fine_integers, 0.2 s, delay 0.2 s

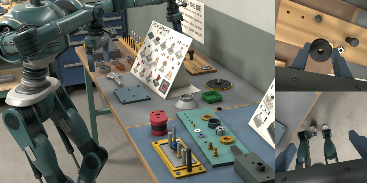R 391 -138 263, 0 0 -100, 0 -100 0, 110. L 423 731 155, 15 15 -98, 72 -70 0, 44. Base. Camera 1216 -1577 832, -39 84 -39, 92 40 -6
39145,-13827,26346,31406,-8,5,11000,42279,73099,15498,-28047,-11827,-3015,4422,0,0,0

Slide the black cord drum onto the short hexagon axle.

39219,-13936,26288,31423,-8,-14,11000,42349,72998,15569,-28026,-11832,-2994,3478,4823,-5579,0
